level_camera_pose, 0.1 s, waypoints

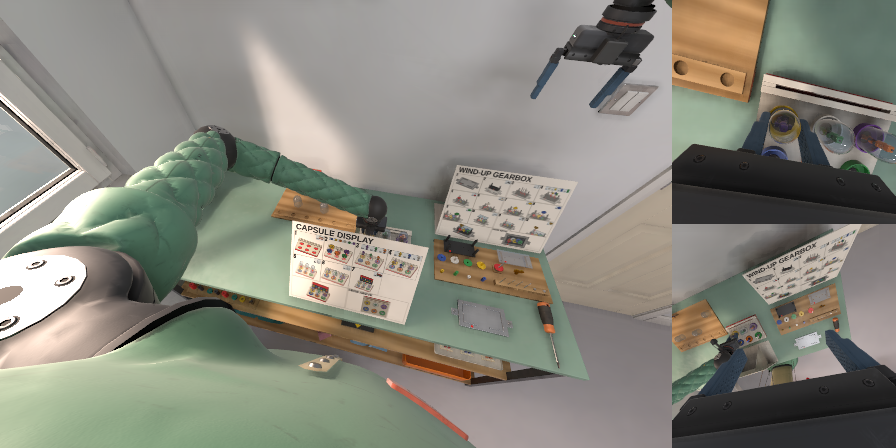R 528 244 557, 0 100 0, 93 0 -38, 110. L 136 783 564, 5 97 25, 98 0 -22, 39. Base. Head 22 52. Camera 839, 0 79 61, 100 0 0
R632561389500600500593500462110 L534696391505597525598500478039 B500500500 E500500

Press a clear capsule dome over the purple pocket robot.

L534699391506597525598500478028 E500499
